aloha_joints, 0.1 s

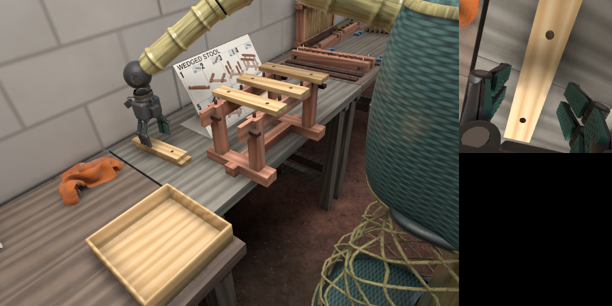R joints 112 -13 37 61 -35 -59 47, 854 211 871, 0 0 -100, 0 -100 0, 76. Torso joints 619. Base. Camera 37 747 1438, 54 -61 -59, -79 -60 -10
[1.953, -0.224, 0.646, 1.073, -0.616, -1.023, 0.816, 0.68, 0.619, 0.000, 0.000, 0.000]

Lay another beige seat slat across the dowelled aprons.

[1.939, -0.229, 0.639, 1.069, -0.619, -1.012, 0.813, 0.68, 0.619, 0.000, 0.000, 0.000]
